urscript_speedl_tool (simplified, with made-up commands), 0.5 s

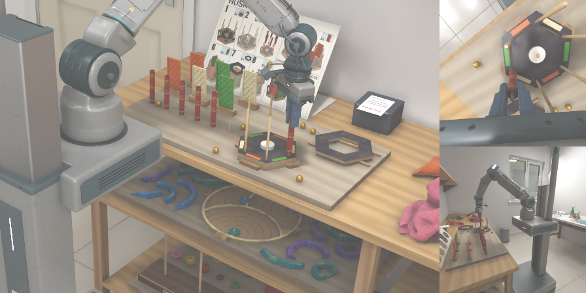R 233 880 1698, 0 100 0, -41 0 91, 15. Base. Camera 1027, 2 50 87, 100 -5 0

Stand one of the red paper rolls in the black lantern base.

speedl(in_tool([0.001, 0.001, 0.008, 0.00, 0.00, 0.00]), a=5)
rq_move(234)
set_base([0.000, 0.000, 0.000])
